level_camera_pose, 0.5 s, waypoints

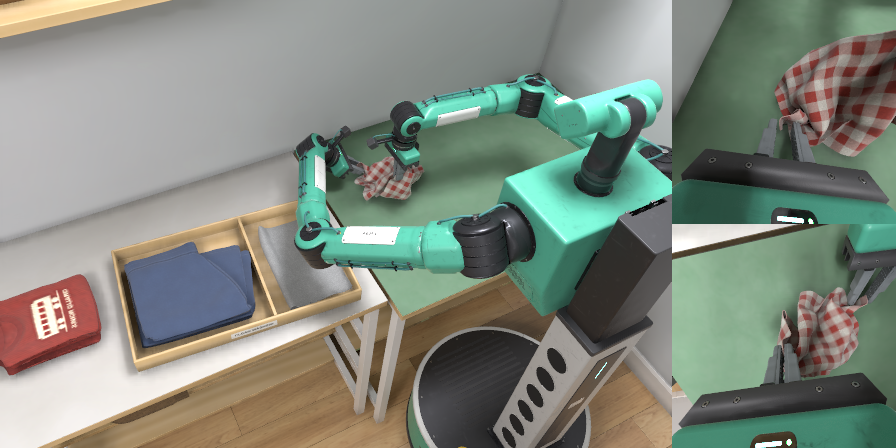R 211 1253 1244, 0 100 1, -45 -1 89, 3. L 101 1350 1369, 67 66 34, 36 11 -93, 21. Base. Camera 2166, 2 76 64, 100 -3 0
R553813561500600501455499589003 L525837592567566534536511407021 B500500500

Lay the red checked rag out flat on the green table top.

L525838592567566534536511407001
